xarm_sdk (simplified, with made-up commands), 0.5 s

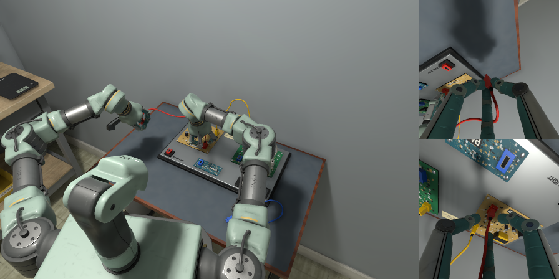R 651 -57 934, 32 -13 -94, 35 93 0, 37, tips 0 -26 146, 23 13 146, -24 13 147. L 636 190 1008, 52 -15 -84, 31 95 2, 6, tips 0 11 147, 7 -9 146, -5 -9 146. Base. Camera -158 -182 1744, 70 9 -71, 14 -99 1
right.set_servo_cartesian([651.2, -56.9, 934.0, -179.7, 20.2, 159.3])
right.set_gripper_position(223)
right.move_thumb(0.0, -26.1, 146.3)
right.move_index(22.8, 13.2, 146.3)
right.move_middle(-24.0, 13.3, 147.1)
left.set_servo_cartesian([635.8, 190.4, 1008.1, 178.8, 32.7, 161.4])
left.set_gripper_position(34)
left.move_thumb(0.0, 11.3, 147.3)
left.move_index(6.8, -8.6, 146.1)
left.move_middle(-5.2, -8.8, 145.6)
base.move(0.0, 0.0, 0.0)

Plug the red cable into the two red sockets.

right.set_servo_cartesian([633.0, -50.0, 960.8, -179.7, 15.1, 159.3])
right.set_gripper_position(220)
right.move_thumb(0.0, -26.2, 146.3)
right.move_index(23.2, 13.0, 147.0)
right.move_middle(-24.0, 12.4, 147.0)
left.set_servo_cartesian([635.9, 190.3, 1008.0, 178.8, 32.7, 161.4])
left.set_gripper_position(170)
left.move_thumb(0.0, -26.0, 116.8)
left.move_index(-7.3, 18.7, 128.8)
left.move_middle(8.3, 18.7, 127.8)
base.move(0.1, -0.1, 0.0)
